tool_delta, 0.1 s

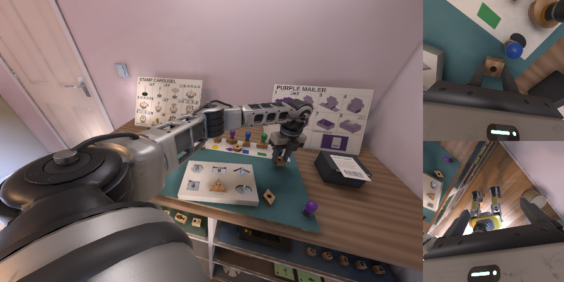R 303 45 -42, 0 100 0, 64 0 -77, 110. L 273 386 422, 0 100 0, 99 0 13, 35. Base. Head 50 35. Camera 439, 0 57 82, 100 0 0

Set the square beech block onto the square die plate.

R500500500 L493469465500500503466 B500500500
